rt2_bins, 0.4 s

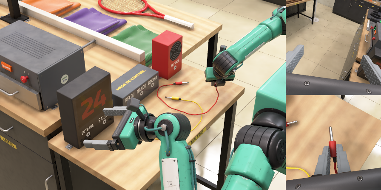R 496 -254 923, 37 -41 -83, -74 -68 0, 12. L 407 513 1260, 92 27 -29, 31 -95 9, 110. Base. Camera -249 1131 2040, 51 -62 -60, -78 -62 -2

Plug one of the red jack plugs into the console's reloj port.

0 149 147 159 128 128 146 255 128 128 128 128 128 128 0 128 128 128
